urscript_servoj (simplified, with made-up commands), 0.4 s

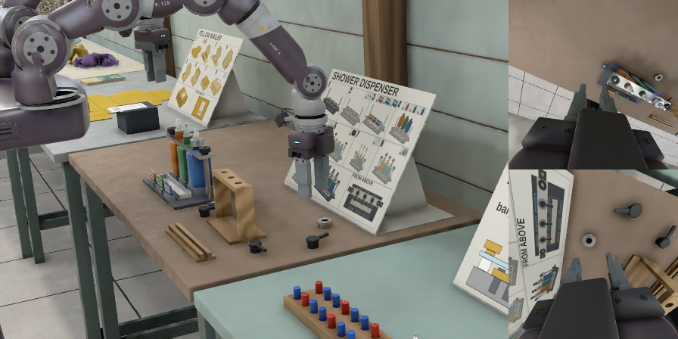R joints 14 66 8 68 0 39 48, 546 -311 84, -1 0 -100, -89 -46 1, 48. L joints 17 29 -1 120 0 32 1, 405 292 253, 1 0 -100, 31 -95 0, 28. Torso joints 802. Base. Camera -170 -1814 615, 35 89 -28, 92 -38 -7
right: servoj([0.2476, 1.1521, 0.1361, 1.1866, 0.0021, 0.6779, 0.8439])
right: rq_move(125)
left: servoj([0.2938, 0.5087, -0.0215, 2.0925, 0.0024, 0.5534, 0.0143])
left: rq_move(180)
set_torso([0.802])
set_base([0.000, 0.000, 0.0000])

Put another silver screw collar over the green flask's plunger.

right: servoj([0.2808, 1.2860, 0.1136, 1.0584, -0.0104, 0.6855, 0.7768])
left: servoj([0.2937, 0.5082, -0.0214, 2.0931, 0.0012, 0.5537, 0.0154])
